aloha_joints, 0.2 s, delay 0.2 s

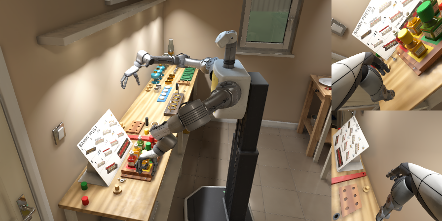R joints 48 68 -35 107 73 -68 16, 681 -336 1164, 0 0 -100, 88 48 0, 104, tips 9 -10 133, 25 112 135, 6 113 135, -11 113 131. L joints 83 82 -115 124 -156 45 -103, 500 375 967, 7 25 -97, -97 26 0, 52, tips 13 -17 134, 26 -85 136, 6 -85 135, -11 -43 71. Torso joints 851. Base. Camera 352 1429 1915, 4 -88 -48, -100 -4 0
[1.451, 1.427, -2.014, 2.157, -2.717, 0.779, -1.792, 0.50, 0.013, -0.017, 0.134, 0.026, -0.085, 0.136, 0.006, -0.085, 0.135, -0.011, -0.043, 0.071, 0.846, 1.180, -0.619, 1.869, 1.280, -1.180, 0.283, 1.00, 0.009, -0.010, 0.133, 0.025, 0.112, 0.135, 0.006, 0.113, 0.135, -0.011, 0.113, 0.131, 0.851, 0.000, 0.000, 0.000]

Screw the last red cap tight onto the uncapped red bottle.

[1.454, 1.425, -2.011, 2.170, -2.715, 0.795, -1.790, 0.51, 0.013, -0.016, 0.134, 0.026, -0.085, 0.136, 0.006, -0.085, 0.136, -0.011, -0.043, 0.071, 0.837, 1.190, -0.612, 1.873, 1.287, -1.174, 0.277, 1.00, 0.009, -0.010, 0.133, 0.025, 0.112, 0.135, 0.007, 0.113, 0.135, -0.011, 0.113, 0.131, 0.851, 0.041, 0.082, -0.148]
